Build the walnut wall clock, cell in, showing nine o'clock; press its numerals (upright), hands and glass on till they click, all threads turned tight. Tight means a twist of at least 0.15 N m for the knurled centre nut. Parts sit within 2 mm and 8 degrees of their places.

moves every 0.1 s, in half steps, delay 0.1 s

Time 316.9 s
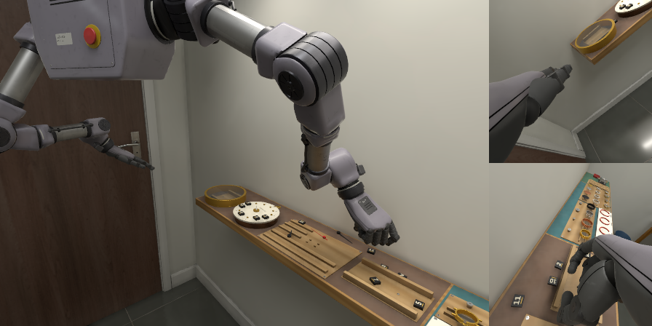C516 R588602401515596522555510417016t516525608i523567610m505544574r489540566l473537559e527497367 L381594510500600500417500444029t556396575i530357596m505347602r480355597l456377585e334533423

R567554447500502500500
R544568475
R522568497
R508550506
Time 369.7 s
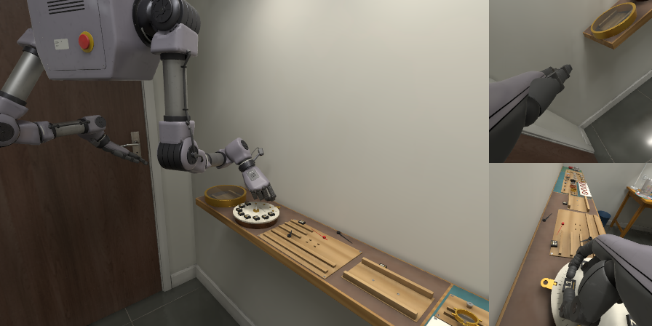C516 R520608487533593517535505406007t515530608i522559610m505545563r488543556l472540551e452550436 L367594529500600500417500445029t556396575i530357596m505347602r480355597l456377585e320534442

R496520506
hold
R500500500
hold
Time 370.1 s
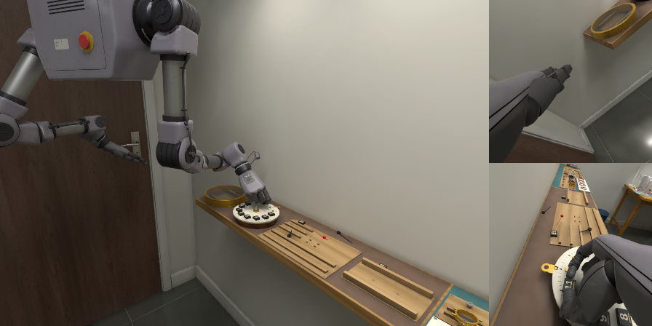C516 R519612488534593517534505406007t515530608i522559610m505545563r488543556l472540551e451550438 L367594529500600500417500445029t556396575i530357596m505347602r480355597l456377585e320534442

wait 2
R499502498502502499500
R501506497503502497500
R501508497
R502506499502500499500
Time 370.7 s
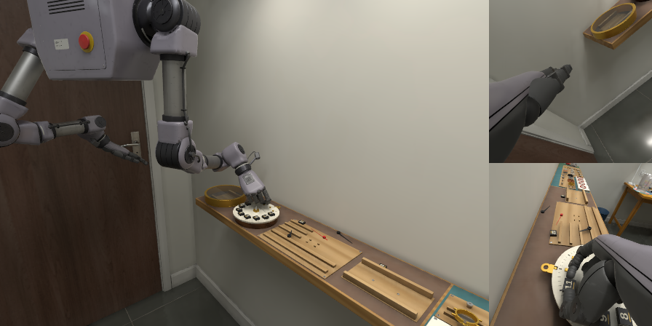C516 R519612488535592518533506406007t515530608i522559610m505545563r488543556l472540551e451550437 L367594529500600500417500445029t556396575i530357596m505347602r480355597l456377585e320534442

R500506500
R500508500
hold
hold
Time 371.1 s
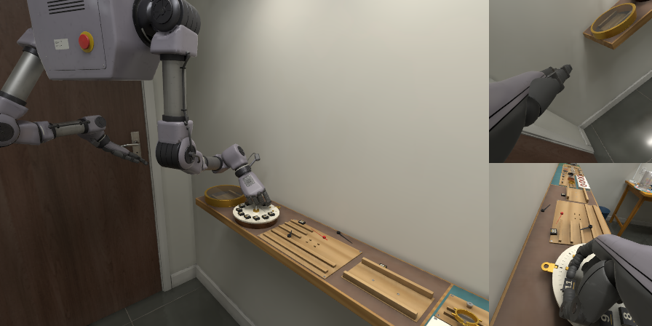C516 R519614488535592519533507406007t515530608i522559610m505545563r488543556l472540551e451550437 L367594529500600500417500445029t556396575i530357596m505347602r480355597l456377585e320533442

R500500500
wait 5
Rt501504499i500496498
Rt500499500i500499500
Ri500501500
Rt500499500
Rt500499500i500502500m500500501
Rt500497500i500505500m500499503r500499502l500499502
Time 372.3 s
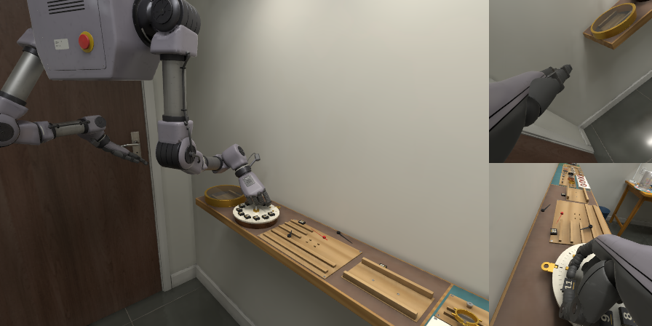C516 R519614488535592519533507406008t515529608i522559610m505545563r488543556l472540551e451550437 L367594529500600500417500445029t556396575i530357596m505347602r480355597l456377585e320534442

Rt500494500i501508500m500500506r500499505l500499504
Ri501507500m500499507r500499505l500499504
Rt500498500m500500506r500499506l500499505
Rm500500505r500499505l500499504
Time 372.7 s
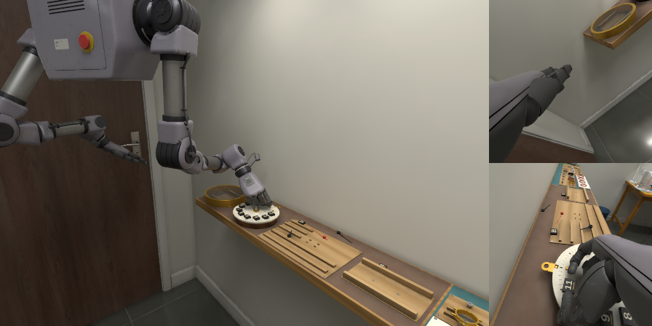C516 R519614488535592519533507406017t515524608i523567610m505544570r488541561l473539555e451550437 L367594529500600500417500445029t556396575i530357596m505347602r480355597l456377585e320534442

R498494501m500500503r500499504l500499503
R498484501m500500502l500499502
R496472499500496500500r500500501
R489460499496488499500
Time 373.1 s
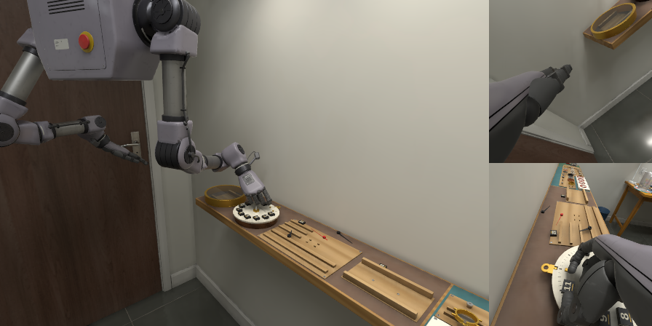C516 R518611488535592520534507406017t515524608i523568610m505544574r489540566l473537559e450549436 L367594529500600500417500445029t556396575i530357596m505347602r480355597l456377585e320534442

R483458499489470499500
R482470502484446501500
R484480501477428501500
R485486501475420500500
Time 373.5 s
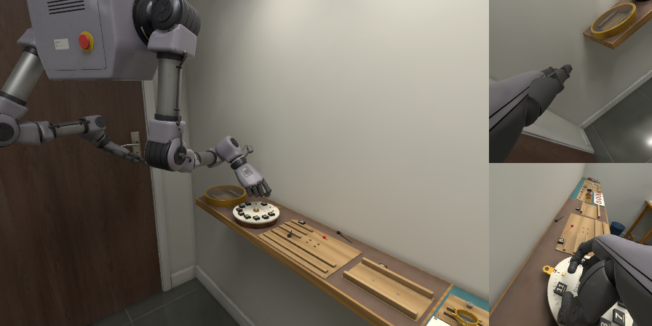C516 R515604488527594520564498423017t515524608i523568610m505544574r489540566l473537560e443548430 L367594529500600500417500445029t556396575i530357596m505347602r480355597l456377585e320534442

R488488502475420500500
R488488502473418500500
R488488502473420500500i500500499
R488490502473422500500
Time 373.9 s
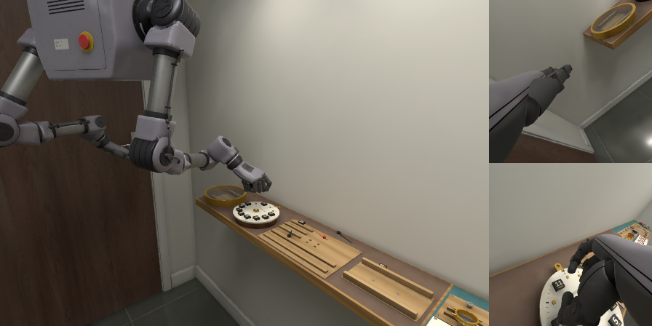C516 R512602488518597515593488465017t515524608i523568610m505544574r489540566l473537560e440546421 L367594529500600500417500445029t556396575i530357596m505347602r480355597l456377585e320534442

R486490502473420500500
R484490503471420501500
R484488503473426500500
R485490505475434502500
